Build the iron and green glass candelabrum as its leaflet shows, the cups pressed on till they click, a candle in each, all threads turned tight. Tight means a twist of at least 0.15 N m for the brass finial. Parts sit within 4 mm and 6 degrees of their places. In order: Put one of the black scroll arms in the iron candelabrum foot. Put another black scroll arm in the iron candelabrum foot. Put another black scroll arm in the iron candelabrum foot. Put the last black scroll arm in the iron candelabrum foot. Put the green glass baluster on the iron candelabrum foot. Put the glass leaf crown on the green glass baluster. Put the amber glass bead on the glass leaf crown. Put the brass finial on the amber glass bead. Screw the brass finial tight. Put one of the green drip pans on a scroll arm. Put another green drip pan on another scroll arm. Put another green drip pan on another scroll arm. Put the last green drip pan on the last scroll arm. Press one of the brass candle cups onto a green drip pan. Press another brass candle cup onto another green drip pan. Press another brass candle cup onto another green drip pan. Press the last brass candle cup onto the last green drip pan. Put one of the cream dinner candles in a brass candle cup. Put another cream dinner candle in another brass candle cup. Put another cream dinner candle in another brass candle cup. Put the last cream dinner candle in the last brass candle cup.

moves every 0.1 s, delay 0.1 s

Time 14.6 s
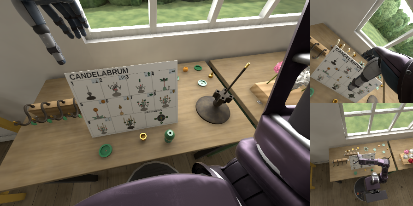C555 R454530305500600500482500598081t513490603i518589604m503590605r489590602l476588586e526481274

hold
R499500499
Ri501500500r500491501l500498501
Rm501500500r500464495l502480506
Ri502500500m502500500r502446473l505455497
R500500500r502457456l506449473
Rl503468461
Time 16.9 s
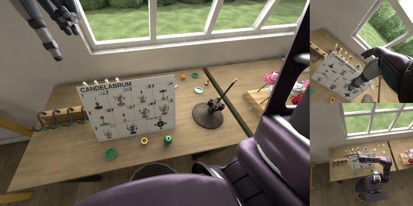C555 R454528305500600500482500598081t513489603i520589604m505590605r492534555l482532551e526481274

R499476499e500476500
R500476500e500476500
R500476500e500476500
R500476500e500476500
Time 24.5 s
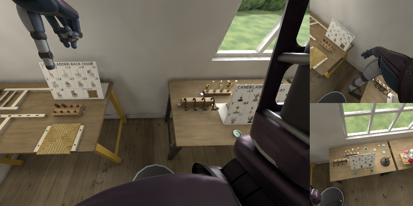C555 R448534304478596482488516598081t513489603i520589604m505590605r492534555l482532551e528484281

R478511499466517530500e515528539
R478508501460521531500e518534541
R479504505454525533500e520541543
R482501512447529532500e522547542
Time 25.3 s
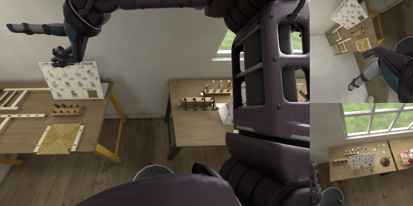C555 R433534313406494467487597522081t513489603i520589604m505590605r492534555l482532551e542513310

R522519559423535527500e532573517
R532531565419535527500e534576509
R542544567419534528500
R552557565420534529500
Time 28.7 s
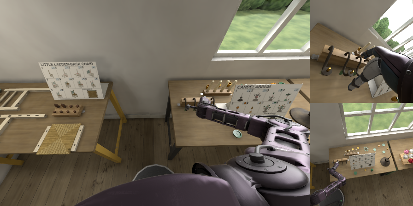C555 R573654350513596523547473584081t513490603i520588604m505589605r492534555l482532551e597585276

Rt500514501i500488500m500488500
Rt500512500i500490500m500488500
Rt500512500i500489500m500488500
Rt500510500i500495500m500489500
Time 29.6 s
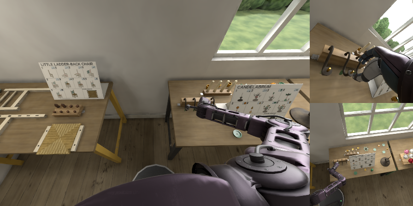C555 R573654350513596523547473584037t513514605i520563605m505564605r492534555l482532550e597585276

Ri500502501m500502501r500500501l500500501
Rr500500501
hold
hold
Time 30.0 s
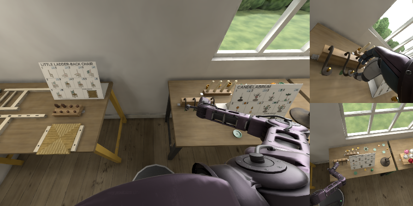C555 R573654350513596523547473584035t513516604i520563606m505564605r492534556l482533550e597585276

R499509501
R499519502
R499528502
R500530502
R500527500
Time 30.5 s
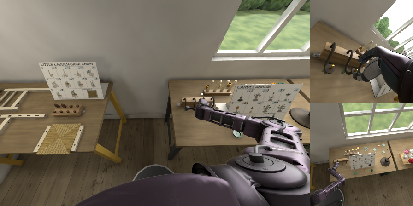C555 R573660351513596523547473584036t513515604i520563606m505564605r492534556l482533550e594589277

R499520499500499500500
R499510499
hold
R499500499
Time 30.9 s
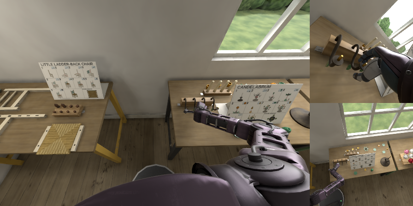C555 R573668351513596523547473584036t513515605i520563606m505564605r492534556l482533550e591594277

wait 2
Rt500506500i500494500m500495500
hold
Rt500506500i500493500m500495500
Rt500505500i500493500m500495500
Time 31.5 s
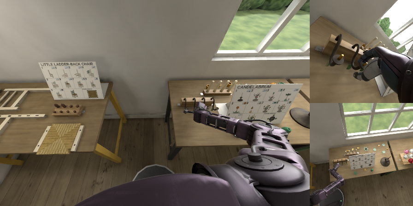C555 R573669351513596523546474585030t513518605i520560606m505561605r492534556l482533550e591594277

Rt500504500i500493500m500495500
Rt500504500i500493500m500495500
Rt500504500i500493499m500494500
Rt500504500i500493499m500494500
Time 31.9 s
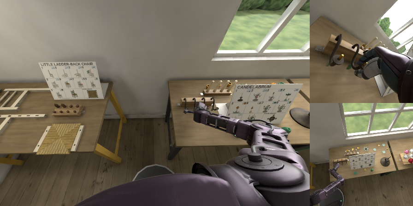C555 R573669351513596523546474585016t513525605i520551606m505554605r492534556l482533550e591594277

Rt500505500i500498500m500494500
Rt500505500i500499500m500494500
Rt500505500m500494500
Rm500499499
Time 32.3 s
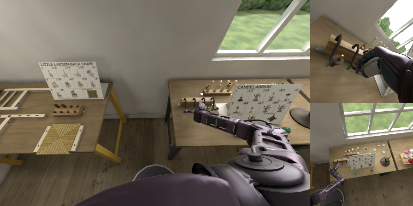C555 R573669351513596523546474585007t513529605i520548606m505548606r492534556l482533550e591594277

Rt500505498i499495498m500497497l500500499
Rt500510496i498492497m500494496r500500498l500500498
Rt501513495i498491497m499491496
Rr500500497l501500498
Rl501500498
Rr500500498
Rm500494497r500500498l500500498
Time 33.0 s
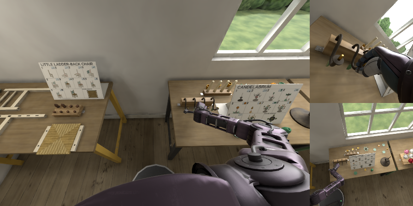C555 R573669351513596523546474585002t513532604i520546605m505546605r492534553l482533548e591594277

hold
Rr500500498l500500498
R499498499
R499494499r500500498l500501498
R499489499
R499485499
R500483499t500512495r500501499l500501499
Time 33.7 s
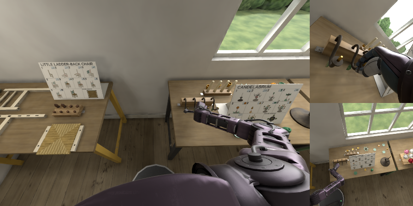C555 R573667351513597523546474585002t513532604i520546605m505546605r492533549l482534544e591593276

R500482499t500511496i499494498m500495498
R499482499t500509497i499495498m500496498
R499480500r499501499
R499478500t500511496m500495497e508486501
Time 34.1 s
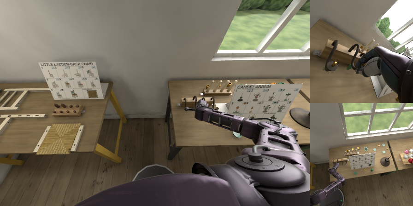C555 R573661351513596523546474585002t513531604i521545605m505546605r492534548l482535543e594590276

R499474500t501513495i498495498m500494497e509484501
R497471498500499500500r500501499e510483500
R487464495500496500500e511482498
R474459491500491500500i499494498e511481498
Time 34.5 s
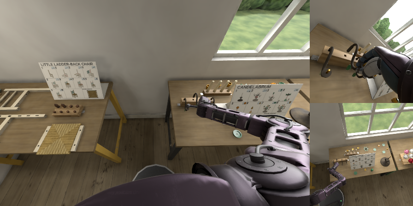C555 R573652351513596523546474585002t512532604i520545605m505546605r491535547l482535543e597584276

R459457487500485500500m500493497r500501500e508483499
R448460483500480500500e505487501
R440462481500476500500
R436466479500474500500
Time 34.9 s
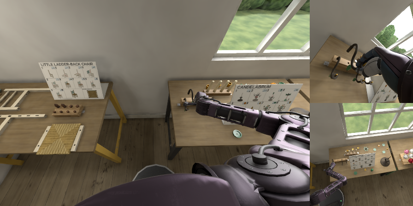C555 R559637347509596525531474591002t512532604i520545605m505546606r492536547l482535543e600578276

R435469479500472500500
R434472479500471500500
R434473479500470500500
R433474479500470500500e484505521
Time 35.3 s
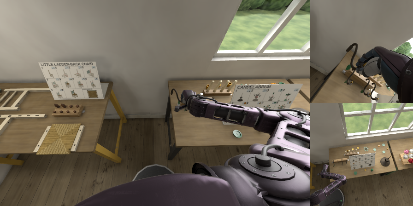C555 R536625339500597526498474596002t512532604i520545605m505546606r492536547l482535543e598579279

R433475479499471500500e478505526
R433477479499473500500e473508529
R435480479499476501500e467509530
R439483480500479501500e464509529
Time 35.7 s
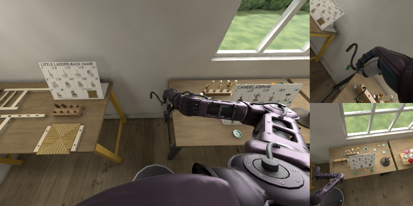C555 R510616332492597524462475589002t512532604i520545605m505546606r492536547l482535543e590581289

R448486483500484500500e465508526
R457490486500489500500e467507521
R468495490500493501500
R478499493500495501500
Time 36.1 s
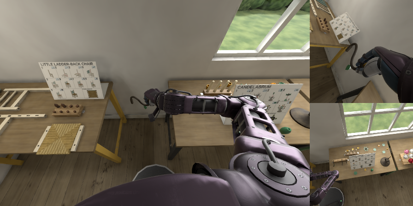C555 R490610325487597521443475578001t512532604i520545605m505546606r492536547l482535543e576585299

R488500495
Rt502513495i498495498m500493496
hold
hold
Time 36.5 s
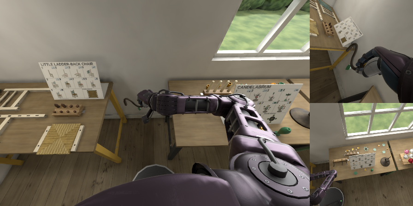C555 R484610324485597520439475576002t512532604i520545605m505546606r492536547l482535543e572586302

hold
hold
R499495499e501495500
R499487499e501487500
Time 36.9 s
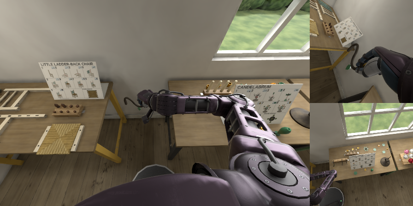C555 R484610323485597520439475576002t513531604i520545605m506546605r492536547l482535543e572586302

R499478499e501479500
R499471499e500474501
R499471498e500474501
R499473499e500475501
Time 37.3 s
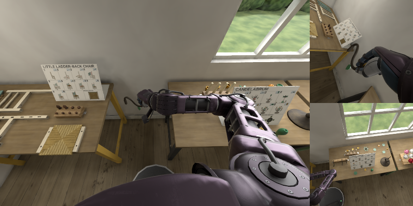C555 R484609324485597520440475576002t513531604i520545605m506546605r492536547l482535543e572586302

R499476499e501477500
R499478499e501478499
R499482499e501479497
R499490499e502486497
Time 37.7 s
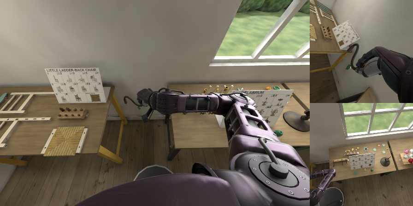C555 R484608323485597520439475576002t513531604i520545605m506546605r492536547l482535543e572584302

hold
hold
hold
hold
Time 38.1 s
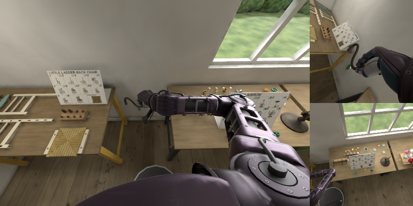C555 R484611323485597520439475576002t513531604i520545605m506546605r492536547l482535543e572586302

hold
hold
B499497501
B499493502
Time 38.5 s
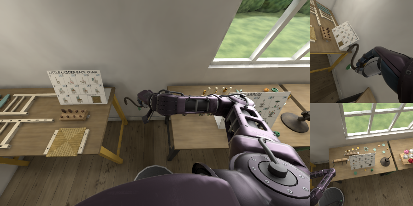C555 R484610324485597520440475576002t513531604i520545605m506546605r492536547l482535543e572586302

B498488503
Ri499496499 B498485504
R501499499 B497481505
B496477506
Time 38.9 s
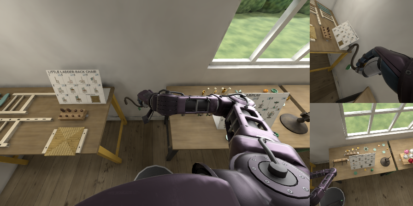C555 R484610324485597520440475576002t513531604i520546605m506546605r492536547l482535543e571586301

B495473507
Ri498493497 B495470508
B494466509
B494463510
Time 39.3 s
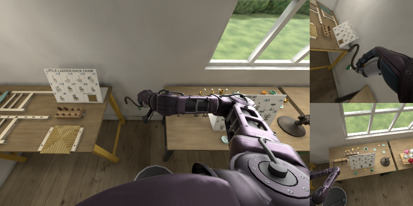C555 R484610324485597520440475576002t513532604i520546605m506546605r492536547l482535543e571586301

Ri499495498 B493460511
B493457512
B493453513
B492450513
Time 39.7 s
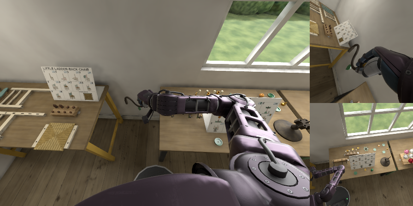C555 R484610324485597520440475576002t513532604i520546605m506546605r492536547l482535543e570586301

B491447514
B491445515
B491444515
B491440516
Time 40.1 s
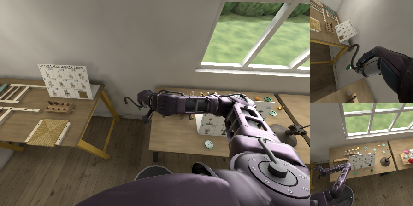C555 R484610324485597520440475576002t513532604i520546605m506546605r492536547l482535543e569586301

B491439516
B490438517
B489436517
B489434518
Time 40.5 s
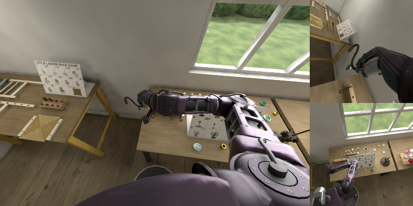C555 R484610323485597520440475576002t513532604i520546605m506546605r492536547l482535543e569586301

B490434518
B490433518
B489431518
B489432518
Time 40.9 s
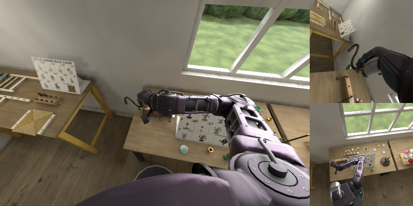C555 R484610324485597520439475576002t513532604i520546605m506546605r492536547l482535543e569586301

B489433518
B490433518
B490433518
Rt500513495i499496499 B490434518
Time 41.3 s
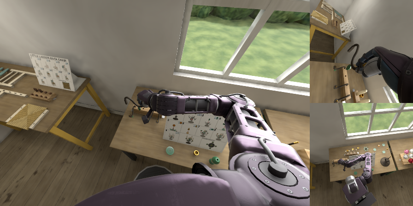C555 R484610324485597520440475576002t513532604i520546605m506546605r492536547l482535543e569586301

B489435518
B490435517
B490438517
B490439516
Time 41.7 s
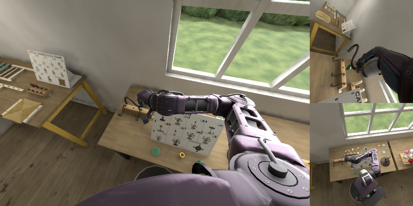C555 R484610324485597520440475576002t513532604i521546605m506546605r492536547l482535543e572586302

B490440516
B491442516
B491446515
B491447514
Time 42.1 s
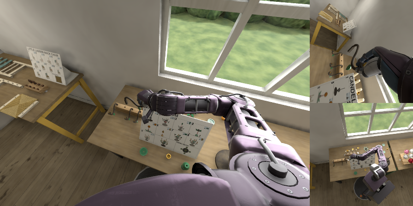C555 R484610324485597520440475576002t513532604i520546605m506546605r492536547l482535543e569586301

B492450513
B493453513
B493456512
B493459511
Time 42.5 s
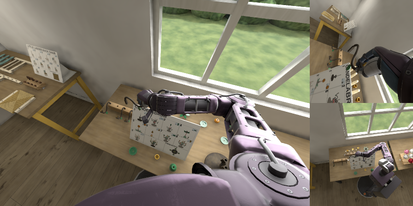C555 R484610323485597520440475576002t513532604i520546605m506546605r492536547l482535543e569586301

B494463510
B494465509
B495469508
B496473507
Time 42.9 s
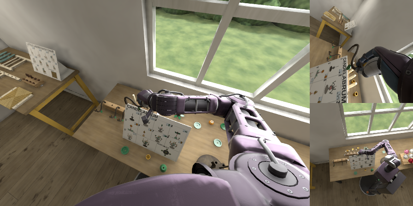C555 R484610323485597520440475576002t513532604i521546606m506546605r492536547l482535543e570586302

B496477507
B497481505
B497485504
B498488503
